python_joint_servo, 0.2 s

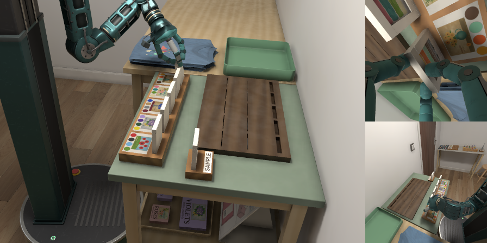R joints -37 -5 130 -60 -106 -93, 396 65 109, 45 -5 -89, -30 93 -21, 28, tips 0 -30 153, 6 4 147, -26 15 153. Torso joints 688. Base. Camera 376 -1119 649, 4 83 -56, 100 -2 3
arm.servo_j([-0.640, -0.089, 2.268, -1.048, -1.851, -1.621])
arm.gripper.move(0.028)
arm.move_thumb(0.000, -0.030, 0.153)
arm.move_index(0.006, 0.004, 0.147)
arm.move_middle(-0.026, 0.015, 0.153)
torso.move(0.688)
base.move(0.000, 0.000, 0.000)

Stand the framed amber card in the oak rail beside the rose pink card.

arm.servo_j([-0.605, -0.047, 2.241, -1.026, -1.868, -1.681])
arm.gripper.move(0.013)
arm.move_thumb(0.000, -0.024, 0.151)
arm.move_index(-0.012, -0.007, 0.133)
arm.move_middle(-0.020, 0.012, 0.151)
